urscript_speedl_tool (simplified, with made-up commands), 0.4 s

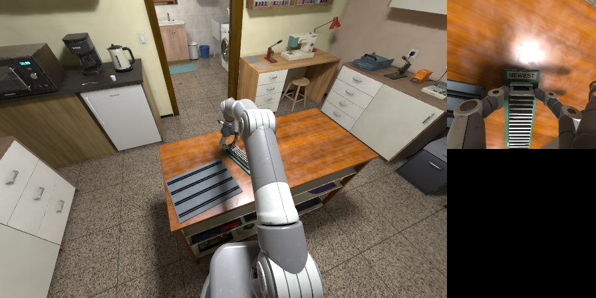R 42 769 764, 3 100 2, 77 -4 63, 45, tips 0 -35 176, 30 126 156, 0 34 178, -30 126 155. Camera 832, 0 73 68, 100 0 0

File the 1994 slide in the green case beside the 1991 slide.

speedl(in_tool([0.000, 0.001, -0.015, 0.00, 0.00, 0.00]), a=5)
rq_move(170)
set_thumb([0.000, -0.023, 0.002])
set_index([0.000, 0.000, 0.000])
set_middle([0.000, 0.037, 0.007])
set_ring([0.000, 0.000, 0.000])
